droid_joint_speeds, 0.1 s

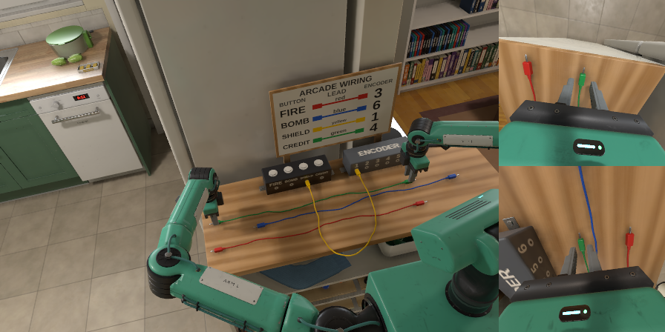R joints 102 40 -112 94 -81 75 -37, 628 -219 39, 0 1 -100, -100 2 0, 21. L joints 105 59 -117 81 -80 78 -73, 638 491 39, 0 0 -100, 100 -3 0, 32. Torso joints 618. Base. Camera -211 376 1130, 70 -3 -72, -18 -98 -13

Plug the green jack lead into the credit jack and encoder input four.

[-0.10, -0.02, -0.02, -0.04, -0.07, -0.08, 0.00, 0.81, -0.11, -0.02, -0.01, -0.02, -0.03, -0.12, 0.01, 0.71, 0.001, 0.000, 0.000, 0.00]
